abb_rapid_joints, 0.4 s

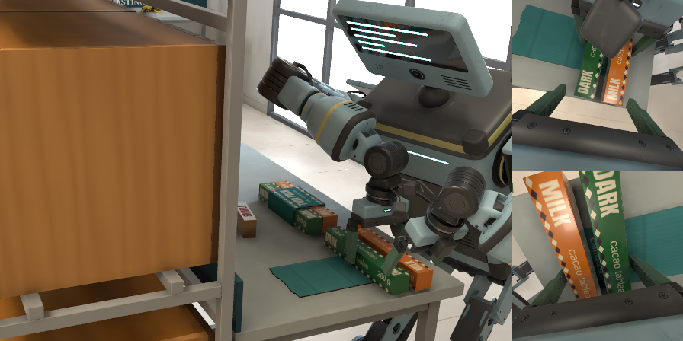R joints 145 2 -107 107 -71 69 24, 372 57 30, 0 0 -100, 96 -28 1, 110. L joints 89 51 -43 121 -78 96 140, 413 178 66, -13 -46 -88, -96 28 0, 110. Torso joints 343. Base. Camera 1503 859 656, -66 -68 -32, -73 68 5
T_ROB_R: MoveAbsJ [145.5,1.5,-107.2,107.0,-70.6,68.7,24.4], vmax, fine, tool0;
T_ROB_R: g_MoveTo 110.0;
T_ROB_L: MoveAbsJ [88.7,50.6,-42.7,121.1,-77.5,96.3,140.1], vmax, fine, tool0;
T_ROB_L: g_MoveTo 109.9;
Set_torso [343.0];
Set_base [0.0,0.0,0.0];

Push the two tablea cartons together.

T_ROB_R: g_MoveTo 87.0;
T_ROB_L: MoveAbsJ [88.6,50.8,-42.6,121.1,-77.4,96.2,139.9], vmax, fine, tool0;
Set_base [0.0,-0.2,0.0];
